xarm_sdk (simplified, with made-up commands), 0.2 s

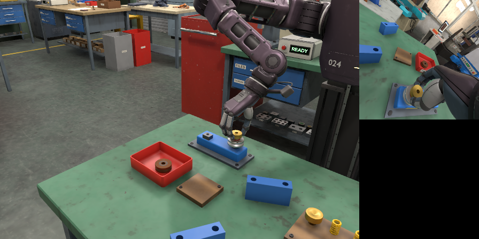R 419 -119 901, -1 1 -100, 93 -38 -2, 23, tips 11 21 104, 20 56 105, 6 58 105, -8 33 49, -18 33 44. Base. Camera 967 306 1284, -57 -69 -45, -77 64 -1
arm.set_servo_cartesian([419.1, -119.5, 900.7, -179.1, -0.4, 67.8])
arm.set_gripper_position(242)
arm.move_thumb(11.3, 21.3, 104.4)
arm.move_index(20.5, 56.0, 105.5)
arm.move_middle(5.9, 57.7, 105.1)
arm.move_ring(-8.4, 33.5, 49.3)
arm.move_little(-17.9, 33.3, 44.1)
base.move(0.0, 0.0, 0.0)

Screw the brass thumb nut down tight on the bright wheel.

arm.set_servo_cartesian([419.4, -121.4, 901.2, -179.9, 0.2, 37.2])
arm.set_gripper_position(89)
arm.move_thumb(13.9, 35.7, 100.6)
arm.move_index(18.8, 48.1, 103.2)
arm.move_middle(5.3, 50.1, 102.4)
arm.move_ring(-8.4, 34.0, 48.3)
arm.move_little(-17.9, 34.3, 43.2)
base.move(0.0, 0.1, 0.0)
